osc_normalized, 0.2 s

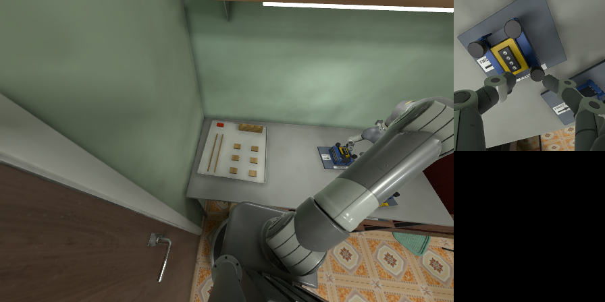R 603 -417 136, 0 0 -100, -30 -95 0, 37, tips 0 -31 176, 30 126 156, 0 29 178, -30 123 158. Base. Camera 7 173 836, 52 13 -85, 24 -97 0

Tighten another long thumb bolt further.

[0.039, 0.046, -0.001, -0.002, 0.000, 0.666, 0.51, 0.000, 0.000, 0.000, 0.000, 0.000, 0.000, 0.000, 0.000, 0.000, 0.000, 0.000, 0.000, 0.000, 0.000, 0.000]
